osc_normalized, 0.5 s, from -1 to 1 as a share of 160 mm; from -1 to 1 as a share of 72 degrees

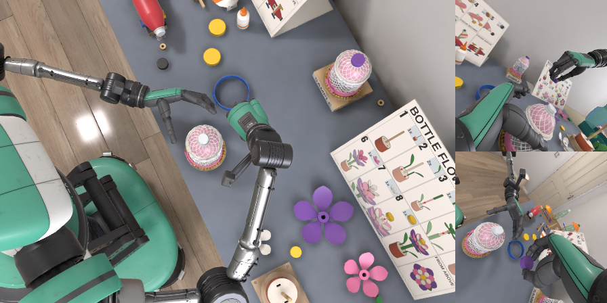R 548 -76 223, 24 3 -97, -9 100 1, 24, tips 16 28 124, 24 67 125, 6 66 125, -10 43 56, -22 42 51. L 450 15 134, 9 -98 -18, -99 -7 -10, 96, tips 15 14 122, 21 -108 123, 4 -109 124, -12 -109 120, -28 -106 101. Base. Camera 360 -287 1370, 10 16 -98, 84 -54 0

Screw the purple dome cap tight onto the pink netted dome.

[-0.192, 0.085, -0.011, 0.002, -0.005, 0.264, 0.81, -0.006, 0.004, -0.005, 0.000, 0.000, 0.000, 0.000, 0.000, 0.000, 0.000, 0.000, 0.000, 0.000, 0.000, 0.000, 0.020, -0.249, -0.021, 0.000, 0.000, 0.000, -1.00, 0.000, 0.000, 0.000, 0.000, 0.000, 0.000, 0.000, 0.000, 0.000, 0.000, 0.000, 0.000, 0.000, 0.000, 0.000, 0.000, 0.000, 0.000]
